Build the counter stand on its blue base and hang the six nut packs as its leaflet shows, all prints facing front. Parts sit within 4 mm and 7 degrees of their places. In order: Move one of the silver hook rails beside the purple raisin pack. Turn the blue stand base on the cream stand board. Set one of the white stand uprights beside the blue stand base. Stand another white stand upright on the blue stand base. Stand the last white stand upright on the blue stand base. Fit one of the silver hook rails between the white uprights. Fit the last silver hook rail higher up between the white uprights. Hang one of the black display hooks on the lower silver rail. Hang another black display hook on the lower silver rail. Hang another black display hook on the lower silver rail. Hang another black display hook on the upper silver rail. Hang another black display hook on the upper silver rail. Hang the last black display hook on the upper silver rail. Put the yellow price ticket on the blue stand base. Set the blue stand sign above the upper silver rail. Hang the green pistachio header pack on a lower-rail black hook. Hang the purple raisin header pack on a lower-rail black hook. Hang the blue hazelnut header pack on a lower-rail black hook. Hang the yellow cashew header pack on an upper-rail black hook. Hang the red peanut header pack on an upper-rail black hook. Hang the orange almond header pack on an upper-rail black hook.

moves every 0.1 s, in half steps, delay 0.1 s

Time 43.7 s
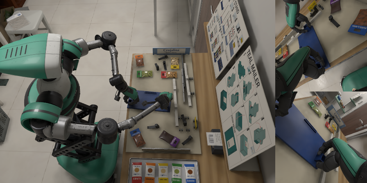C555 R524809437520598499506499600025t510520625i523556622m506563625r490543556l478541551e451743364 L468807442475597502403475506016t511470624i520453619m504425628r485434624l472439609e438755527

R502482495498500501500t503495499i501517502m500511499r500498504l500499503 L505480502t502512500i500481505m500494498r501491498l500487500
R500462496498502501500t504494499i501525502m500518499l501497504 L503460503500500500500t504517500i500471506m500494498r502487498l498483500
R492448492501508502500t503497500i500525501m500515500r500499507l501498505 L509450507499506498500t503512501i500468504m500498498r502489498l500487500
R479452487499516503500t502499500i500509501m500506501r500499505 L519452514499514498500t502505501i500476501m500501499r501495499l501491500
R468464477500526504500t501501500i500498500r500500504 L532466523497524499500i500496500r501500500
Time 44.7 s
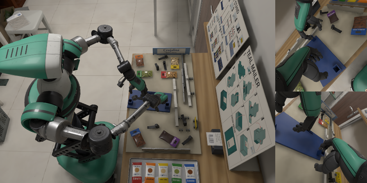C555 R510795426511599494544501590049t515515624i523578626m506579625r490540566l478539559e446723343 L483794452480598505412480543049t515485624i521421625m504422626r488421622l472419610e431747536

R456488473500538509500l501500501 L543492529496536495500
R456490478499538507500e480446485 L545494524494538496500
R459492485501538506500e486458493 L545496518494538496500
R460494493501538508500e490470498 L542496512495536493500
R458498499501538508500e494480502 L541498504496536495500
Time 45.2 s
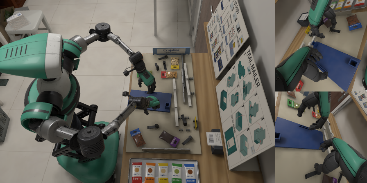C555 R497793421502600492572504569049t515515624i523578626m506579625r490540566l479539560e441711339 L496793458486599506431486571049t515485624i521422625m504422626r488421622l472419610e431746537

R460496504501538506500e498480510 L542498497494536496500
R460500513501538508500 L541502489494536496500
R463498520501538508500 L541500484496538495500
R464502527501538508500 L539502479496538495500
R462506534501538506500 L540506472496536495500
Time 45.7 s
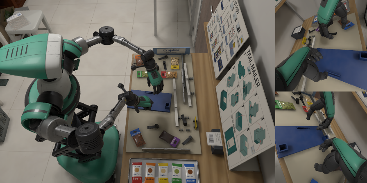C555 R487793425493600495591509539049t515515624i523578626m506579625r490540566l479539560e442708343 L507793455491599506460491591049t515485624i521422625m504422626r488421622l472419610e439749528

R463508540501536506500e518496551 L539508464496536495500
R465508546501536508500e517494560 L539508459495536493500
R466508547501538508500e517500565 L538506457493536494500
R466508547501538506500 L538508457494536496500e540496426
R465506546501536506500 L538508457496536495500
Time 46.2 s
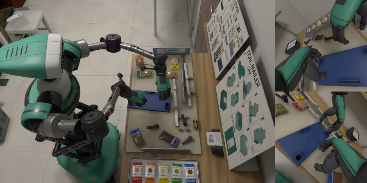C555 R477796437485599499599515505049t515515624i523578626m506579625r490540566l479539560e447708359 L518795444496600502493497600049t515485624i521422625m504422626r488421622l472419610e450751510

R467506545501534506500 L536506458496534495500
R470508537501530506500 L529508466496528495500
R480504528500522504500 L524504474498522496500
R487502516501512502500 L514502487499512498500
L503500497499504498500
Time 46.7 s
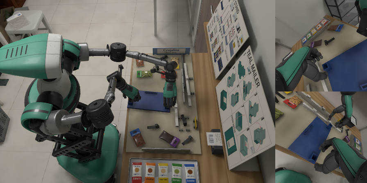C555 R470797446481598504596520482049t515515624i523578626m506579625r490540566l479539560e449710371 L525797435499600500517500599049t515485624i521422625m504422626r488421622l472419610e457747490

hold
hold
R500500500 L500500500
hold
hold
R500500500
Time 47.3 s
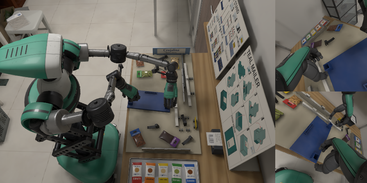C555 R470797446481598504596520482049t515515624i523578626m506579625r490540566l479539560e449710371 L525797435500600500517500599049t515485624i521422625m504422626r488421622l472419610e456748491

L500498500
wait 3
R500514500501500502500 L498516501
R499528503502498504500 L496534502
R499532503 L498538501
R498528501 L500534500
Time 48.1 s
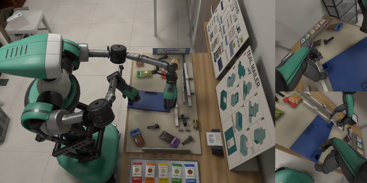C555 R470801446479598505596521483049t515515624i523578626m506579625r490540566l479539560e450713371 L525801435500600500517500599049t515485624i521422625m504422626r488421622l472419610e456750490

R500524500 L500532500
R500524500 L498528501502500499500
R500524500 L497516499
R500522500
R498512501e503514497 L500500500
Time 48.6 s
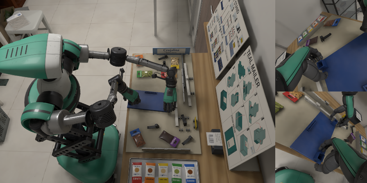C555 R470808446479598505596521483049t515515624i523578626m506579625r490540566l479539560e451717373 L525808435500600500517500599049t515485624i521422625m504422626r488421622l472419610e456752488

hold
hold
R500500500
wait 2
Rt500505501i500494500m500495500 Lt500495500i500505500m500506500r500505500l500504500
hold
